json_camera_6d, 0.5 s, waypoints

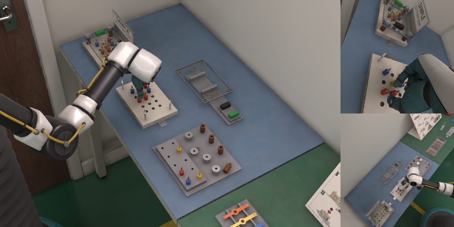R -95 -69 1526, 1 68 74, -16 -73 67, 7, tips 15 31 125, 15 63 126, 7 43 72, -10 40 64, -22 40 58. Base. Camera 1145, -1 -68 -74
{"arm": {"position": [-0.095, -0.069, 1.526], "rotation": [-0.987, 0.123, -0.101, -0.159, -0.727, 0.668], "gripper": 0.007, "thumb": [0.015, 0.031, 0.125], "index": [0.015, 0.063, 0.126], "middle": [0.007, 0.043, 0.072], "ring": [-0.010, 0.040, 0.064], "little": [-0.022, 0.040, 0.058]}, "base": [0.000, 0.000, 0.000]}

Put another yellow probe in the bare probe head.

{"arm": {"position": [-0.040, -0.015, 1.450], "rotation": [-0.942, -0.242, 0.231, 0.334, -0.695, 0.636], "gripper": 0.007, "thumb": [0.015, 0.031, 0.124], "index": [0.015, 0.062, 0.126], "middle": [0.006, 0.044, 0.075], "ring": [-0.010, 0.040, 0.065], "little": [-0.022, 0.040, 0.059]}, "base": [0.000, 0.000, 0.000]}
